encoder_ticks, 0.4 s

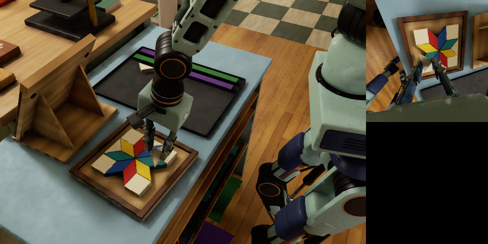R joints -51 36 -26 122 18 19 117, 435 176 89, 18 -7 -98, 95 -23 19, 31. Torso joints 406. Base. Camera 253 678 689, 17 -70 -70, -97 -23 0
1472,2453,1757,3431,2256,2269,3380,31,406,0,0,2048

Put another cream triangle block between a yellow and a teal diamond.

1422,2489,1748,3422,2304,2246,3464,27,406,0,0,2048
